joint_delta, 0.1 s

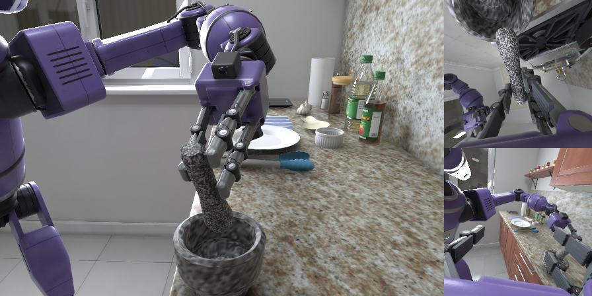R joints 68 39 10 110 -50 89 -31, 453 -49 1212, -36 93 -7, 93 36 -4, 128. L joints -47 118 75 102 -17 33 109, 633 184 1125, 45 -78 -43, 88 48 6, 26. Torso joints 388. Camera 891 -23 1268, -70 63 -35, 67 74 -1

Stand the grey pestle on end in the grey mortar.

L463509491506549473427474
